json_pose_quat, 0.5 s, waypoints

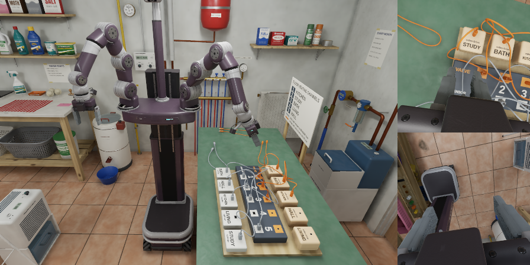R 287 -324 318, 0 0 -100, 0 -100 0, 94. L 307 545 224, -3 47 -88, 100 6 0, 27. Base. Camera 1301 241 823, -88 0 -48, -1 100 1
{"right": {"position": [0.287, -0.324, 0.318], "rotation": [0.001, 1.000, 0.000, 0.000], "gripper": 0.094}, "left": {"position": [0.307, 0.545, 0.224], "rotation": [0.178, -0.664, -0.707, -0.166], "gripper": 0.027}, "base": [0.000, 0.000, 0.000]}

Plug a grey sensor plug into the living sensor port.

{"right": {"position": [0.285, -0.324, 0.318]}, "left": {"position": [0.212, 0.480, 0.213], "rotation": [0.218, -0.795, -0.565, 0.029]}}
